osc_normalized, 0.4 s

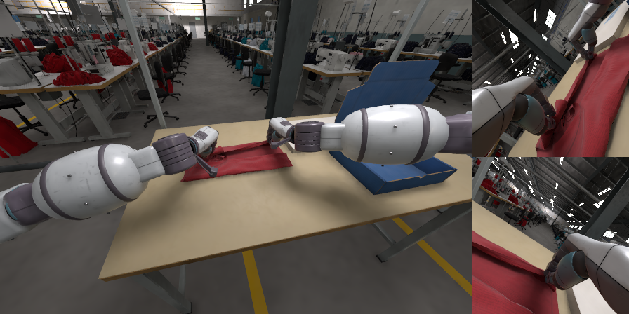R 815 -292 39, 47 -1 -88, 88 0 47, 0, tips 20 51 153, 29 62 155, 7 60 155. L 770 -11 54, 52 0 -86, -73 51 -44, 0, tips 19 -48 153, 30 -64 155, 5 -64 154. Base. Camera 258 -17 431, 76 -15 -63, -20 -98 0

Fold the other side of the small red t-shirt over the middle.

[-0.003, 0.001, -0.003, 0.000, 0.000, 0.000, 1.00, 0.000, 0.000, 0.000, 0.000, 0.000, 0.000, 0.000, 0.000, 0.000, -0.015, 0.000, -0.007, 0.000, 0.000, 0.000, 1.00, 0.000, 0.000, 0.000, 0.000, 0.000, 0.000, 0.000, 0.000, 0.000, 0.000, 0.000, 0.000]
